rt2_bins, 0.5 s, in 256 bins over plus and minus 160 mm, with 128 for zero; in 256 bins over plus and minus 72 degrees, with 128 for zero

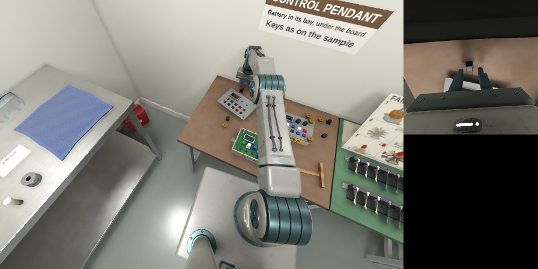R 754 176 43, -1 0 -100, -8 -100 0, 32. Base. Camera -15 172 785, 45 16 -88, 33 -94 0

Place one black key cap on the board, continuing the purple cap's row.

0 130 129 121 128 128 126 180 128 128 128
